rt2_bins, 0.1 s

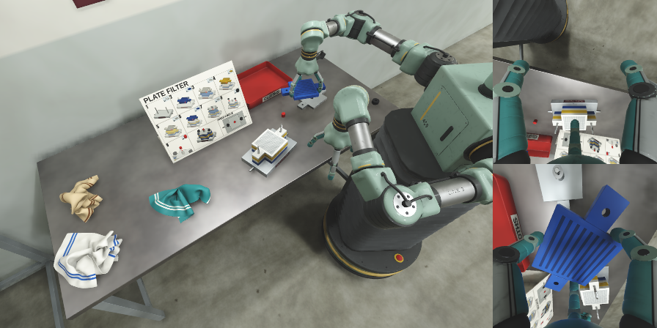R 471 -353 170, 0 0 -100, -13 99 0, 115, tips 0 -60 148, 60 32 147, -60 33 147. L 443 56 210, 0 0 -100, 22 98 0, 142, tips 0 82 147, 71 -41 147, -71 -41 147. Base. Camera 705 561 913, 3 -57 -82, -100 2 -5

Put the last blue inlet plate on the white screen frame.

0 135 141 128 128 128 138 76 128 128 128 128 128 128 128 128 128 128 128 128 128 128 128 0 128 128 128 128 128 128 128 128 128 128 128 128
